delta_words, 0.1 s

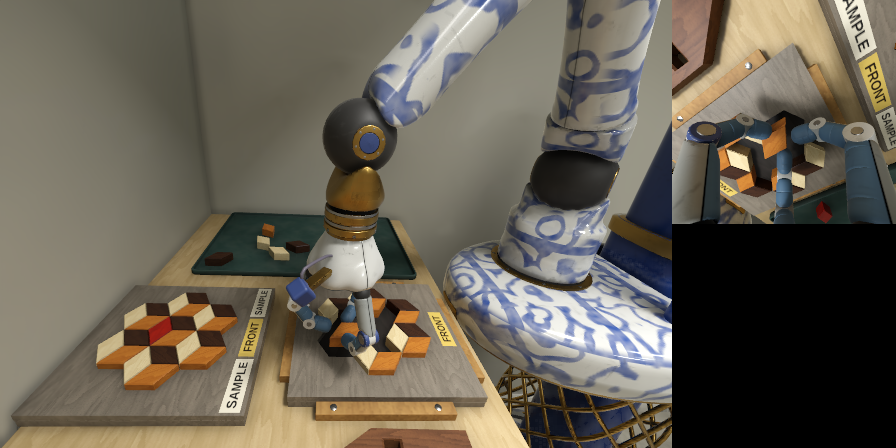R 18 294 308, -3 100 -2, -48 0 88, 26, tips 0 -23 133, 15 9 130, -19 12 133. Base. Camera 338, 2 41 91, 100 -5 0

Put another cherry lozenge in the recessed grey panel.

R down 6 near 1 tipleft 1 close 15t500504498i500500500m504495497 B500500500
